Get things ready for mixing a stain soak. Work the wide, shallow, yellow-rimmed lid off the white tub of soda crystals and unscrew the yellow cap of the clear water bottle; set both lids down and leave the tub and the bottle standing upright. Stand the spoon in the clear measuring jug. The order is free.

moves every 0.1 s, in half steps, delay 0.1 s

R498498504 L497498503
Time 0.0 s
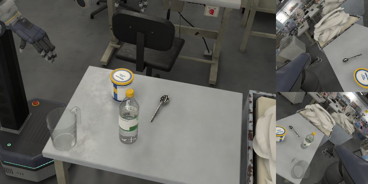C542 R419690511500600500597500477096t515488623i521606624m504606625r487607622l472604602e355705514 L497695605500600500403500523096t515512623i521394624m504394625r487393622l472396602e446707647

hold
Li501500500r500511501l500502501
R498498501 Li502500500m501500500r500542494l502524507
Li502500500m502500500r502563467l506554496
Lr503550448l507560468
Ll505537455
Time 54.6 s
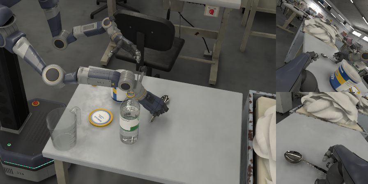C542 R531795552516594530589500455016t517525607i517569607m506543575r490540566l479539559e420749550 L491776623486531406401500514096t515525615i521381616m504381617r487380613l472385594e402795685

hold
R498502501
R498506501
R498508501
R497510500500498500500
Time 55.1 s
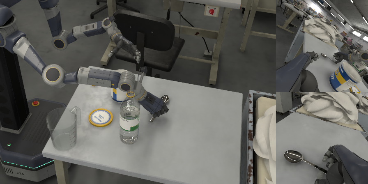C542 R531797552515594530589500455016t517525607i517569607m506543575r490540566l479539559e421749551 L491776623486531406401500514096t515525615i521381616m504381617r487380613l472385594e402795685

R497510500
R498508501
R498508501
R497508500500498500500
R497508500
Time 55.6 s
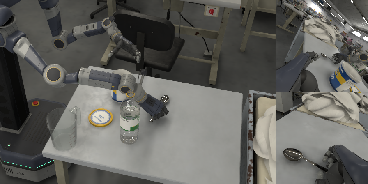C542 R531800551515594531590500456016t517525607i517569607m506543575r490540566l479539559e421750552 L491776623486531406401500514096t515525615i521381616m504381617r487380613l472385594e402795685

R498508501
R497508503
R497508503
R496508501
R496510501
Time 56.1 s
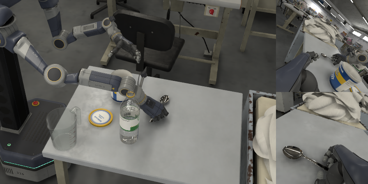C542 R531802551515594531590500457016t517525606i517569607m506543575r490540566l479539559e422750553 L491776623486531406401500514096t515525615i521381616m504381617r487380613l472385594e402795685

R497514500
R498498501
hold
Rt499499501
hold
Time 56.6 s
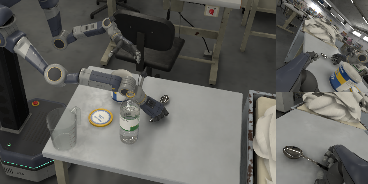C542 R532802551514594531590500457015t517526606i517569607m506543575r490540566l479539559e422750553 L492776623486531406401500514096t515525615i521381616m504381617r487380613l472385594e402795685

hold
hold
Rt500504500i500496500
Rt500505500i500496501
Ri500496501
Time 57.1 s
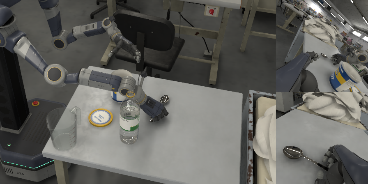C542 R531802551515594531590500457013t517527606i517567607m506543574r490540566l479539559e422750553 L491776623486531406401500514096t515525615i521381616m504381617r487380613l472385594e402795685

Ri501495500
Ri501495500
Rt500502500i501495500
R497502503t500503500i500495500
Rt500503500i500495500
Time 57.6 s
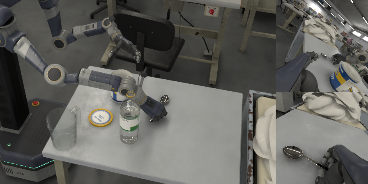C542 R531802551515594531590500457005t518531606i519560608m506543574r490540566l479539559e422750553 L491776623486531406401500514096t515525615i521381616m504381617r487380613l472385594e402795685

Rt500503500i500495500
Rt500503500i501495500
R498504501t500500499i500499499
Rt500502498i501497498m500500498r500500499l500500499
Rt500506497i501495497m500500497r500500497l500500497
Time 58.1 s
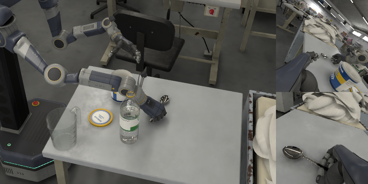C542 R532802551515594531590500457001t518534606i519555608m506543574r490540566l479539559e422750553 L491776623486531406401500514096t515525615i521381616m504381617r487380613l472385594e402795685

Rt500507497i501494497m500500497
Ri501493497m500500497r500500497l501500497
Rt500507498m500500497r500500497
Rm500500497l501501498
Rm500500497r500500497l500500498
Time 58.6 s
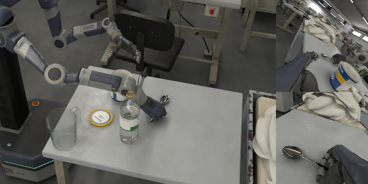C542 R532802551515594531590500457000t518535605i519555607m506543569r490540561l479540555e422750554 L491776623486531406401500514096t515525615i521381616m504381617r487380613l472385594e402795685

hold
Rm500500497r500501497l500500498
hold
R496500501t501506497m500500497r500501498l500501498
R496494501
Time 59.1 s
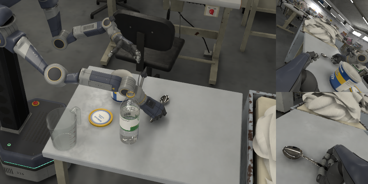C542 R532802551515594531590500457000t518535606i519555607m506544565r490541558l479540552e422750554 L491776623486531406401500514096t515525615i521381616m504381617r487380613l472385594e402795685

R497486503m500501498r499501499l500501499
R497478503t501504499i501495498l500501499
R497468503t500502500i500497499r500502499l500501500
R496452501t500502499m500500501r500501500
R494434500497500500500l501500501
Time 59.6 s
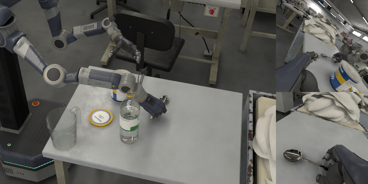C542 R531797552515594531590500457000t518535606i519555608m506544563r490542556l478542551e421750552 L491776623486531406401500514096t515525615i521381616m504381617r487380613l472385594e402795685

R489420499490496504500m500500502r500500501
R484412500484490506500t500504498i500496498
R480408499481490506500t500505498i501496498
R476410500478490506500t500506498i501495498m500500499r500500499e503454482
R470414497478488506500t501507497i501494497e500452479
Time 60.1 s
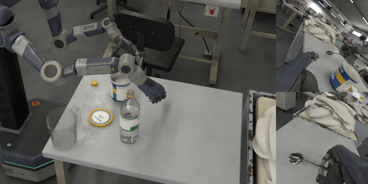C542 R528774550510598519593498462000t518535607i519554608m506544565r490542557l479542552e421742547 L491776623486531406401500514096t515525615i521381616m504381617r487380613l472385594e402795685

R464418492480488507500t501508496m500501499l500500499
R456424486480490507500t501509495i501494497m500501499r500501499
R450430483480490507500t502509495
R443436478480488507500
R439440476480488507500
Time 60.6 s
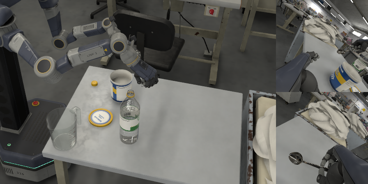C542 R516754546503600499596497473000t517535607i519552607m506545563r490543556l478542551e418732540 L491776623486531406401500514096t515525615i521381616m504381617r487380613l472385594e402795685

R435446474480490507500t502510494e471472467
R432450471478490508500
R431454470478488508500
R431456470480488507500
R431456470480490507500
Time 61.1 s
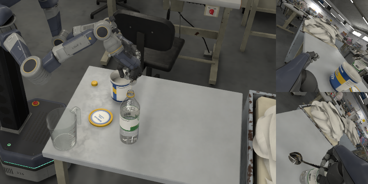C542 R498740537498598478599499484000t517535607i519552607m506545563r490543556l478542551e408725530 L491776623486531406401500514096t515525615i521381616m504381617r487380613l472385594e402794685

R431454470480490507500
R430456471480490507500t501506498i501494498e455472473
R430456471480490507500
R445466477484492506500i501494497
R474484488493496504500t501508496
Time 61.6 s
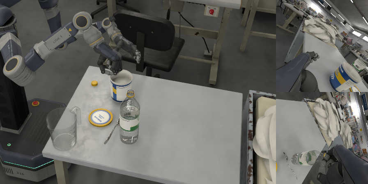C542 R479727527495591459600502493000t518539606i520549607m506545563r490543556l478542551e396719522 L491776622486531406401500514096t515525615i521381616m504381617r487380613l472385594e402795685

R494496500
hold
R498498501t500504498i500497498m500501498r499501498l500501499
Rt500501500i500499500m500499500r499500500l500500501
Ri501500500m500499503r500499502l500499502
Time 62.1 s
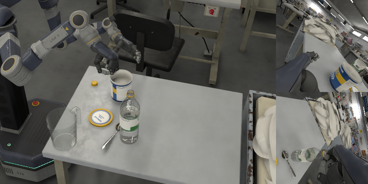C542 R477727526495590457600503494000t517539606i519550607m506546562r490544555l478542550e394718521 L492776622486531406401500514096t515525615i521381616m504381617r487380613l472385594e402795685

Rt500501499i500500499m500499504r500498503l501498503
R497502500m500500504
R490528482507506496500t500498500i499503500m500499503r500499502
R481558460516514494500t500492502i499511501m500500502r500499504l500500503
R476572449522518494500t500489501i498516501m500498505l500499503
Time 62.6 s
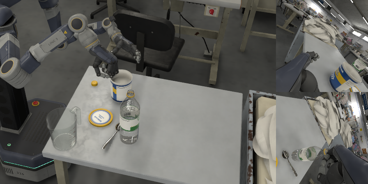C542 R476731523495592461600502491000t517538606i519553607m507544567r490541559l479540553e392721520 L491776623486531406401500514096t515525615i521381616m504381617r487380613l472385594e402795685

R478574448522520494500t500489501i498514500
R482574452520518496500i499507500m500500506r500500502l500500502e465556496
R487576455520518496500t500497499r500500502l500500502e467550499
R493580458522518494500r500500502e476552505
R500582463520518493500i500499500r500500502l501500502e482554510
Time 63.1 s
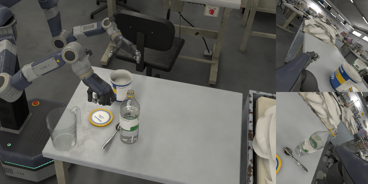C542 R472753510494598482596501473015t517526606i517568608m507543574r490541564l478539558e382737518 L491776622486531406401500514096t515525615i521381616m504381617r487380613l472385594e402795685

R508584469519518494500t500501500r500500502e493550514
R514586474519518494500e500546516
R517586480514514495500e503540516
R517586486509508498500
R516578497
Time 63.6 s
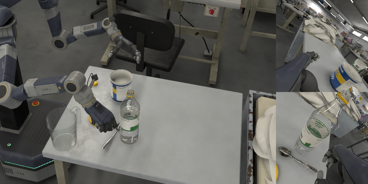C542 R475778502497600501591503459014t517527606i517567608m507543574r490541566l479539559e379751521 L491776622486531406401500514096t515525615i521381616m504381617r487380613l472385594e402795685

R514570504
R511556509
R506540510
R504520507
hold
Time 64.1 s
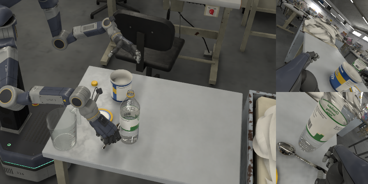C542 R478794503497600501591503459014t517527606i517567608m507543575r490541566l479539559e381759526 L491776622486531406401500514096t515525615i521381616m504381617r487380613l472385594e402795685

hold
hold
hold
R498504501
R500512503
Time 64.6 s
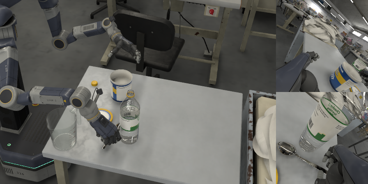C542 R479794503497600501591503459014t517527606i517567608m507543575r490541566l479539559e381759526 L491776622486531406401500514096t515525615i521381616m504381617r487380613l472385594e402795685

R500516506
R500514506e498500501
R500514503
R498512501
R497508503
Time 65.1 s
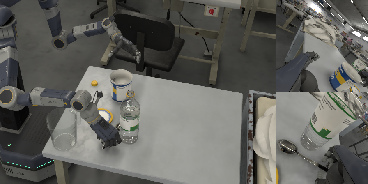C542 R479799504497600501591503459014t517527606i517567608m507543575r490541566l479539559e380760527 L491776622486531406401500514096t515525615i521381616m504381617r487380613l472385594e402795685

hold
hold
Rt500503500i500496500
Rt500504500i500495500
Rt500504500i500495500
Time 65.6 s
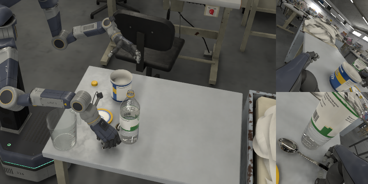C542 R479800504497600501591503459011t517528606i517565608m507543574r490541566l479539559e380761527 L491776622486531406401500514096t515525615i521381616m504381617r487380613l472385594e402795685

Rt500503500i501495500
Ri501495500
Rt500502500i501495500
Rt500503500i500495500
Rt500503500i500495500
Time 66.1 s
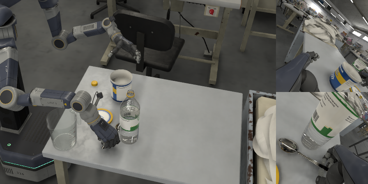C542 R479800504497600501591503459003t517533606i519558608m507543575r490541566l479539559e380761527 L491776622486531406401500514096t515525615i521381616m504381617r487380613l472385594e402795685

Rt500501500i500499500
Rt501501499i501497498m500500499
Rt501505497i501494496m500500497r500500497l500500498
Rt501508496i501492496
Ri501494497m500500497r500500497l501500497
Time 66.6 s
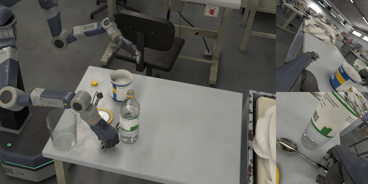C542 R479800504497600501591503459000t518534606i519554607m507543572r490541564l479540558e380761527 L491776622486531406401500514096t515525615i521381616m504381617r487380613l472385594e402795685

Rt501509495i501494498m500500497r500500497
Rm500500497l501501498
Rm500500497r500500497l500500498
Rm500500497l500500498
Ri501496498m500500497r500501497l500500498
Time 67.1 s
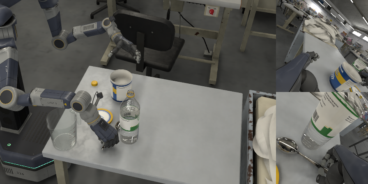C542 R479800504497600501591503459000t518534607i519552607m507544568r490541560l479540555e380761527 L491776622486531406401500514096t515525615i521381616m504381617r487380613l472385594e402795685

hold
Rm500500497r500501498l500501498
R498490501
R497482503i500496499m500501498r500501498
R497476503
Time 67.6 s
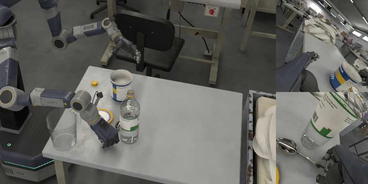C542 R479799504497600501591503459000t518534607i520553606m507544564r490542557l478541552e380761527 L491776622486531406401500514096t515525615i521381616m504381617r487380613l472385594e402795685

R497472503r499501499l500501499
R494462502
R494456502
R497468503
hold
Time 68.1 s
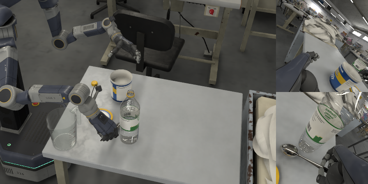C542 R478790504498600501591503459000t517534607i519553607m507545563r490543556l478542551e380758525 L491776622486531406401500514096t515525615i521381616m504381617r487380613l472385594e402795685

Rt501510494
R498498501
R497494503498500501500
R494482502488500505500
R491468502477500510500
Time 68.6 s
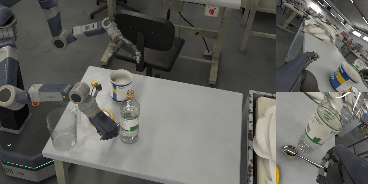C542 R478789504496600499591503459000t517534607i519553607m507545563r490543556l478542551e380757525 L491776622486531406401500514096t515525615i521381616m504381617r487380613l472385594e402795685

R490464504471500512500e509470486
R488466505469500514500
R490466504471500515500
R490466504472500514500
R490470504471500512500
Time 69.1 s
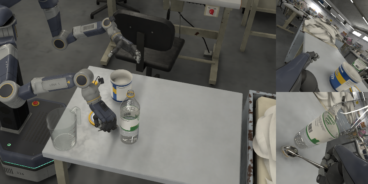C542 R475780503484595472591503458000t517534607i519553607m507545563r490543556l478542551e383750522 L491776622486531406401500514096t515525615i521381616m504381617r487380613l472385594e402795685

R490472504471500512500
R488474505472500514500
R490476504472500514500
R490476504472500514500e517474498
R490476504474500512500e514476498
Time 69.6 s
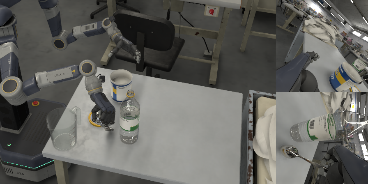C542 R472772503474581448590502457000t517534607i519553607m507545563r490543556l478542551e386745521 L491776622486531406401500514096t515525615i521381616m504381617r487380613l472385594e402795685

R493472504481498509500e511478498
R494462505490498504500
R494446505494496502500
R494430505491494502500
R492422507490492504500t502510493i501496499
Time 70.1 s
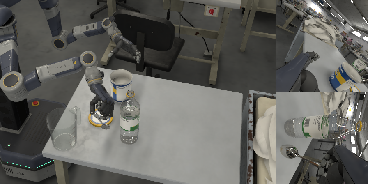C542 R470761503471571436592502460000t517534607i519553607m507545563r489543556l478542551e388738520 L491776622486531406401500514096t515525615i521381616m504381617r487380613l472385594e402795685

R491418508490492504500e502454493
R491416508489492502500e503450495
R491418508489492502500e502456496
R486420505490492504500e496456495
R476422503490494504500
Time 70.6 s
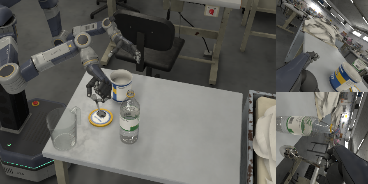C542 R468738504474563427594500467000t518535606i519554608m507545563r490543556l478542551e388726518 L491776622486531406401500514096t515525615i521381616m504381617r487380613l472385594e402795685

R462428499488494505500
R448438495487492503500
R434458491489492502500
R423476488490494504500
R419490486491494502500e420506488
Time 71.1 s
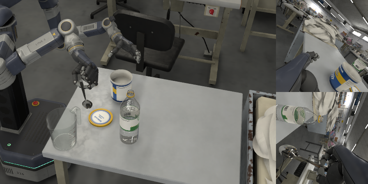C542 R454722502478554419597500474000t518535606i519554608m507545563r490543556l478542551e379719515 L491776622486531406401500514096t515525615i521381616m504381617r487380613l472385594e403795685

R419498486494494502500e413510491
R424502489496498501500
R432504493
R446510499
R461514505501500502500
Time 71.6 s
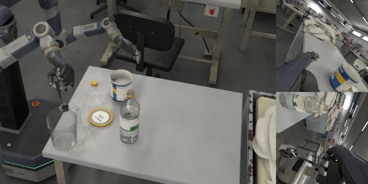C542 R434722498480550416597499477000t518535606i519554608m507545563r490543556l478542551e357722514 L491776622486531406401500514096t515525615i521381616m504381617r487380613l472385594e402795685

R478508506
hold
hold
hold
R500526500
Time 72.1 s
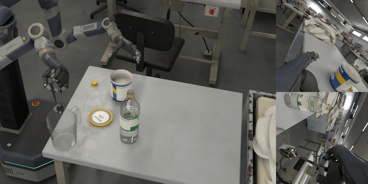C542 R431724499480550416597500477000t518535606i519554608m507545563r489543556l478542551e352725514 L491776622486531406401500514096t515525615i521381616m504381617r487380613l472385594e402795685

R503556497e490532504
R503566497e483534505
R502564499
R500564500
R498564501
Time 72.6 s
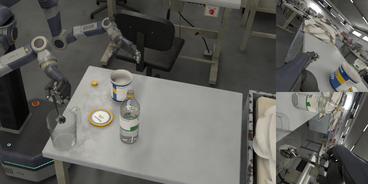C542 R431740497480550416597500477000t518535606i519554608m507545563r489543556l478542551e349732515 L491776622486531406401500514096t515525615i521381616m504381617r487380613l472385594e402794685

R497564503
R498562504e488532511
R500558503e489526509
R498552501e489526509
R498538501e494520508
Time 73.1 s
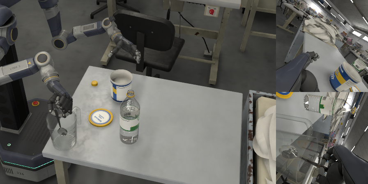C542 R431758497480550416597500477000t518535606i519554608m507545563r489543556l478542551e345742518 L491776622486531406401500514096t515525615i521381616m504381617r487380613l472385594e402795685

R500524503
R498520504
R497518503t501507496i500496499
R498508501t500503499i500499500
Rt500499500i500501500
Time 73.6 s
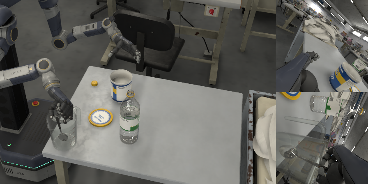C542 R431765497480550416597500477000t518535606i519554609m507545563r489543556l478542551e344747520 L491776622486531406401500514096t515525615i521381616m504381617r487380613l472385594e402795685

Rt500498500i500502500
Rt500496500i500503500
Rt500495500i500504500
Rt500493501i499510500m500499505r500500503l501498502
Rt500497500i499509499m500500506r500499504l500499503
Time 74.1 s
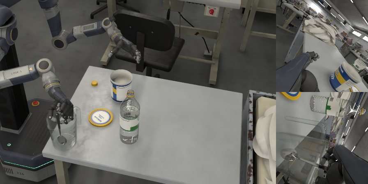C542 R431765497480550416597500477007t518530607i519559609m507545563r490543556l478542551e344747520 L491776622486531406401500514096t515525615i521381616m504381617r487380613l472385594e402795685

Ri499506499m500500506r500498507l501498506
Rm499500506r500499504l500500504
Ri499500500m499499505r500501503l500500502
Rr500500502l500500502
hold
